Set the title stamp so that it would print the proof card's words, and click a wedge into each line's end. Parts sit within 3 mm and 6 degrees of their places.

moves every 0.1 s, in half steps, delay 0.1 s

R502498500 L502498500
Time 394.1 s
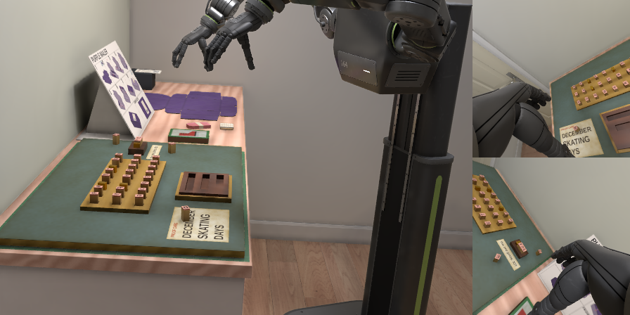C517 R465562703500600500406500466081t513490603i518589604m503590605r489590602l476588586e535476752 L494541575500600500594500534081t513510603i518411604m503410605r489410602l476412586e578500538

B503499495
B509496482
B517492464
B525489448
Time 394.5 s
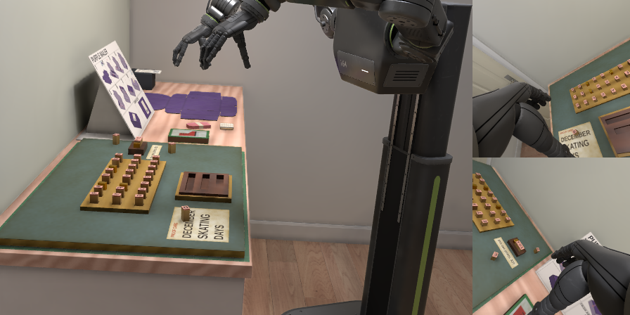C517 R465561707500600500405500469081t513490603i518589604m503590605r489590602l476588586e535476753 L489541578500600500595500531081t513510603i518411604m503410605r489410602l476412586e574500539

B531486436
B533484431
R503500503 B532484432
B529486439
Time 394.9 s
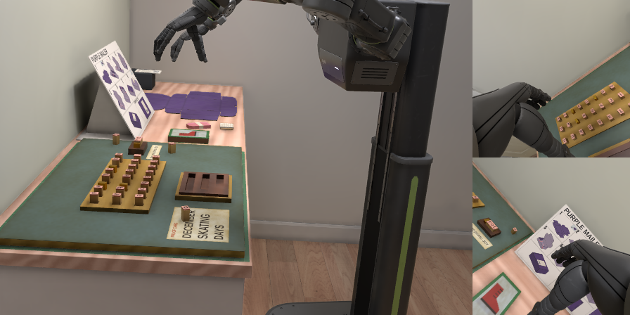C517 R461562734501600500401501487081t513490603i518589604m503590605r489590602l476588586e538476765 L461542603501600500599499513081t513510603i518411604m503410605r489410602l476412586e541500548

B523489451
B515493468
L507498494 B507497486
hold
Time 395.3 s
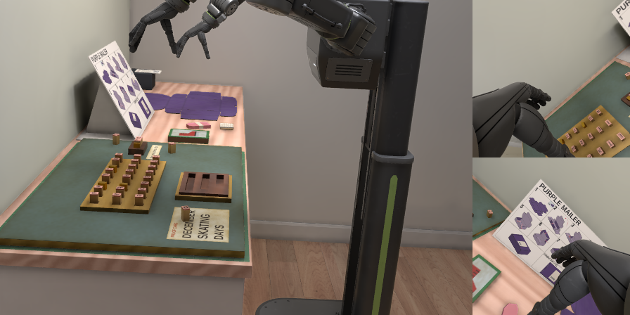C517 R462562754500600500400500499081t513490603i518589604m503590605r489590602l476588586e544476776 L446541624500600500600500500081t513510603i518411604m503410605r489410602l476412586e515499559

hold
hold
hold
hold
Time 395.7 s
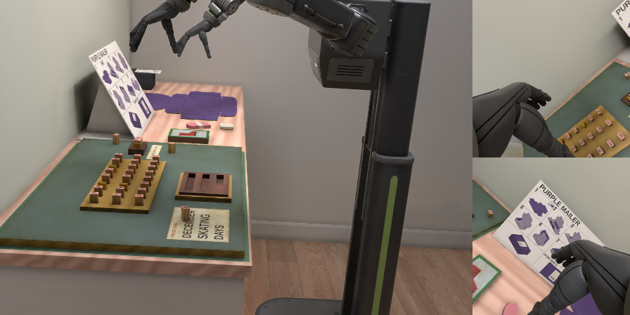C517 R463562753500600500400500499081t513490603i518589604m503590605r489590602l476588586e544476776 L447541622500600500600500501081t513510603i518411604m503410605r489410602l476412586e514499560

R500504502 L500502502
R504510499e498512500 L504510499e498512500
R505524497e498528498 L505524497e498528500
R503542497e498544498 L503542497e498546500
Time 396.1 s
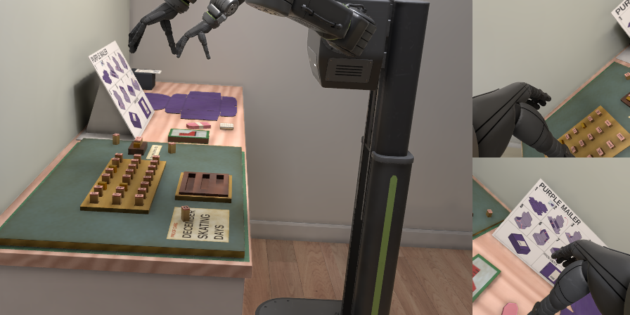C517 R462563753500600500400500499081t513490603i518589604m503590605r489590602l476588586e544476776 L447542623500600500600500501081t513510603i518411604m503410605r489410602l476412586e514500560

R502558498e494558501 L502560498e498558500
R500566500e493566504 L500568500e498562500
R502568500e495566503 L502568500e498562500
R502562500e497564503 L502562500e498562500
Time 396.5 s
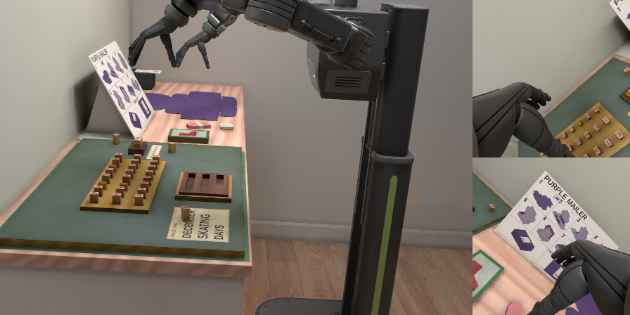C517 R462572753500600500400500499081t513490603i518589604m503590605r489590602l476588586e543484776 L446551623500600500600500501081t513510603i518411604m503410605r489410602l476412586e514507560

R504558499e496560501 L504558499e498560500
R504554499e498556498 L504554499e498556500
R504556499e496558499 L502556500e498558500
R502556500e498558498 L502556500e498558502
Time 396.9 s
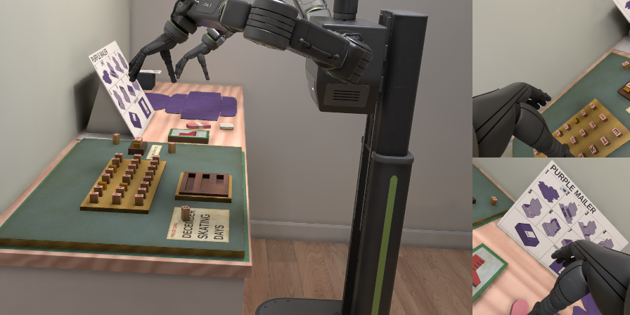C517 R462581753500600500400500499081t513490603i518589604m503590605r489590602l476588586e543494777 L447560623500600500600500501081t513510603i518411604m503410605r489410602l476412586e514517560

R502556500e498558498 L502556500e498560502
R502556500e498558498 L502558500e498560500
R502554500e498556498 L502556500e498558500
R502552500e498556498 L502554500e498556502
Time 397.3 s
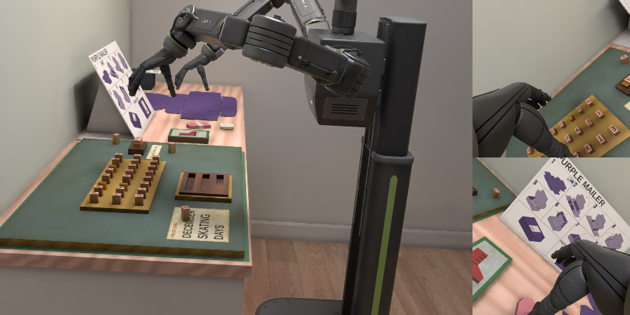C517 R462590753500600500400500499081t513490603i518589604m503590605r489590602l476588586e543503777 L446569623500600500600500501081t513510603i518411604m503410605r489410602l476412586e514526560

R502546500e501550494 L502544500e500552502
R502532500e501538494 L502530500e500540502
hold
hold
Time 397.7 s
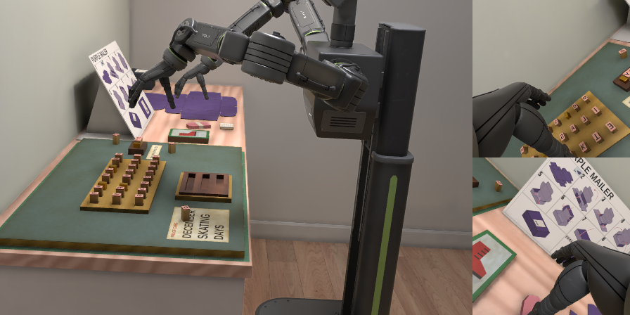C517 R462597753500600500400500499081t513490603i518589604m503590605r489590602l476588586e544510776 L446576623500600500600500501081t513510603i518411604m503410605r489410602l476412586e514534560

L504502499
hold
hold
hold
hold
